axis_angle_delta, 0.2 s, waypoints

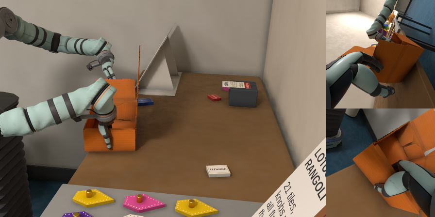R 586 -98 21, 19 -16 -97, -21 96 -20, 3, tips 13 37 102, 16 53 103, 4 54 103. L 520 226 108, 49 -31 -81, -17 88 -44, 47, tips 13 -9 105, 17 -69 105, 3 -70 105. Base. Camera 877 -1057 556, -12 92 -38, 99 14 2

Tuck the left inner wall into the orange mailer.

right position: 0.0 -0.2 -0.9; rotation: -0.87 0.49 -0.08 0.6; gripper: 0.0; thumb: 0.5 3.0 -2.0; index: 0.0 -1.9 -0.7; middle: 0.0 -0.8 -0.3
left position: 0.8 -3.3 0.6; rotation: -0.92 0.28 -0.26 6.6; gripper: 4.8; thumb: 0.0 0.0 0.0; index: 0.0 0.0 0.0; middle: 0.0 0.0 0.0
base: 0.0 0.0 0.0
